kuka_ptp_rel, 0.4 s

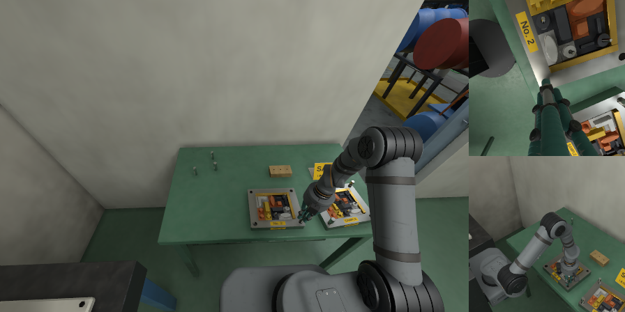R joints 85 -80 45 120 14 18 -141, 396 -157 904, 0 9 -100, 91 40 4, 15. Torso joints 860. Base. Camera 21 165 1695, 70 -3 -72, -4 -100 0

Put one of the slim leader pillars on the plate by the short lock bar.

PTP_REL {A1 0.73, A2 -0.78, A3 2.07, A4 -0.92, A5 1.74, A6 -1.26, A7 -1.09}
GRIP(6.0)
